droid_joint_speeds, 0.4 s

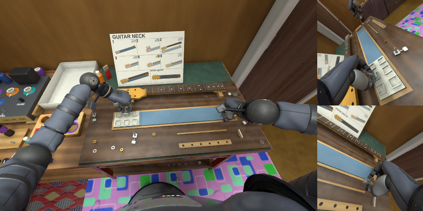R joints 82 88 -111 138 28 -63 85, 387 -346 976, -1 0 -100, 96 -27 0, 7, tips 15 31 124, 15 61 125, 7 45 62, -10 43 56, -22 42 51. L joints 41 23 -40 80 74 -83 -62, 528 93 916, 0 0 -100, 8 100 0, 7, tips 15 -32 124, 16 -61 125, 7 -45 62, -10 -43 56, -22 -41 51. Torso joints 788. Base. Head -9 54. Camera 122 -12 1491, 58 -9 -81, -16 -99 0

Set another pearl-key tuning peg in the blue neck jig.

[0.33, -0.30, -0.21, -0.29, 0.74, 0.90, -1.69, 1.00, 0.000, 0.000, 0.000, 0.000, 0.000, 0.000, 0.000, 0.000, 0.000, 0.000, 0.000, 0.000, 0.000, 0.000, 0.000, 0.00, 0.00, 0.00, -0.01, 0.00, 0.00, 0.00, 1.00, 0.000, 0.000, 0.000, 0.000, 0.000, 0.000, 0.000, 0.000, 0.000, 0.000, 0.000, 0.000, 0.000, 0.000, 0.000, 0.000, 0.000, 0.000, 0.000, 0.00, 0.00]
